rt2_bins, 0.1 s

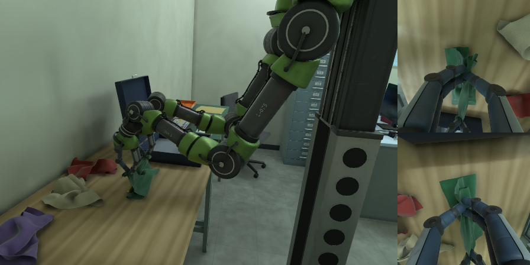R 607 -105 922, -9 2 -100, -100 0 9, 0, tips 0 -5 146, 12 4 148, -12 4 147. L 602 61 922, -9 -2 -100, 100 0 -9, 0, tips 0 7 146, 12 -5 146, -12 -5 147. Base. Camera 219 847 1356, 15 -94 -31, -98 -18 5

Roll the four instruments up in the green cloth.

0 125 128 130 128 129 129 255 128 128 128 128 128 128 128 128 128 125 128 130 128 129 128 254 128 128 128 128 128 128 128 128 128 128 128 128
